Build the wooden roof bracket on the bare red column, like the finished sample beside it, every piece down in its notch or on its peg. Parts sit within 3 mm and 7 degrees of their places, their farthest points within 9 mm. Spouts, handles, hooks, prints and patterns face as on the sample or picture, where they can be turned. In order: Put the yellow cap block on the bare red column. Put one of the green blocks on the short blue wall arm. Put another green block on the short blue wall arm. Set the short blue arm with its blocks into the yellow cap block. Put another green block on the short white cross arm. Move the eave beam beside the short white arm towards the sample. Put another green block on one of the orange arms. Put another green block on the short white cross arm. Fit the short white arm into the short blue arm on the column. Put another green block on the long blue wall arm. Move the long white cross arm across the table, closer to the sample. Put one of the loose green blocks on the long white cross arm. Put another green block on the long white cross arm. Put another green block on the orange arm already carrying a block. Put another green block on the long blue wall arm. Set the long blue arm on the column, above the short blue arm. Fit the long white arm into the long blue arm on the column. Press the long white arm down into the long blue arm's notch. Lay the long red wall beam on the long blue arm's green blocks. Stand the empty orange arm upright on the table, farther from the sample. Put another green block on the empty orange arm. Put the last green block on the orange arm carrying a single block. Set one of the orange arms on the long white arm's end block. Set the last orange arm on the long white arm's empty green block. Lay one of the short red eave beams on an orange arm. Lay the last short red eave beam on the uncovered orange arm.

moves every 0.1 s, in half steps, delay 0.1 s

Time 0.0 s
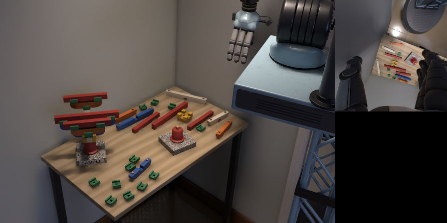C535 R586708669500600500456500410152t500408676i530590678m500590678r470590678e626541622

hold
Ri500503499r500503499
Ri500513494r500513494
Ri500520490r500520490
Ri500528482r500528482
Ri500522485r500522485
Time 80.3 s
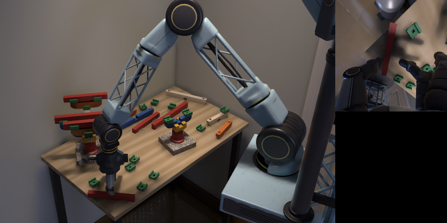C535 R457795552499600507485493599043t500466675i530619661m500532678r470618662e521632571

R558484524496438498500r500506495e551480549
R559488525496438498500i500503498e551486554
R559492525496438498500e548490550
R556496523498438499500e545492547
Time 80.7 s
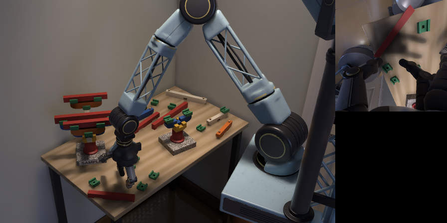C535 R469792557497600504442495581043t500466675i530625656m500532678r470624657e532628580

R552498521499438497500
R548502521497442496500
R539508516497450496500
R526516511498468499500
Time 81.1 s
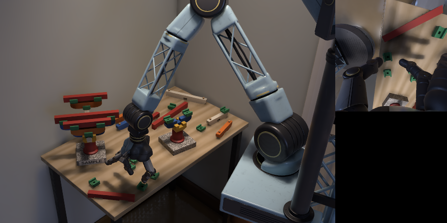C535 R479792561497600502413496549043t500466675i530625657m500532678r470624657e540627589

R515520506498482499500
R508518502
R504512502
hold
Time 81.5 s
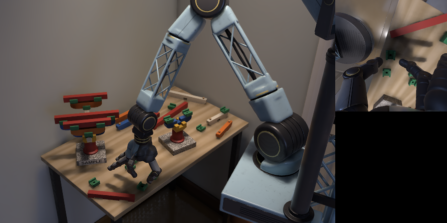C535 R481796562497600501409497542043t500466675i530625657m500532678r470624657e539629591

hold
hold
R500500500
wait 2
R500514500e489510503
R500530500e476520503
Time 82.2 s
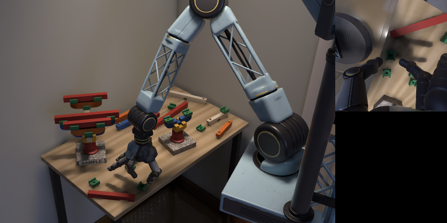C535 R481796562497600501410497542043t500466675i530625657m500532678r470624657e538630591

R500542500e466526500
R501544498502498501500e463526497
R502536501e469520495
R501526498500500500500e478514495
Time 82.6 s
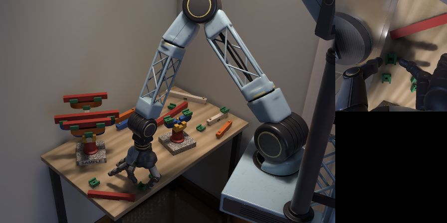C535 R481805562497600501409497542043t500466675i530625657m500532678r470624657e531635591

R500512500
hold
Rt500500501
hold
Rm500499501
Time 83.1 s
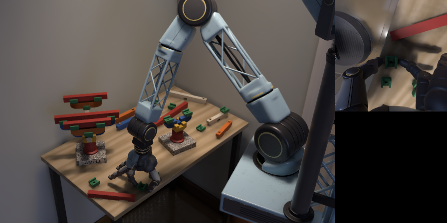C535 R481807562497600501409497542043t500466676i530625657m500532678r470624657e530636592

R500500500t500504500m500496500
R500498500t500507500m500492500
Rt500510500m500489500
R500498500t500502500m500497500
Rt500508498i500497502m500488496r500496503
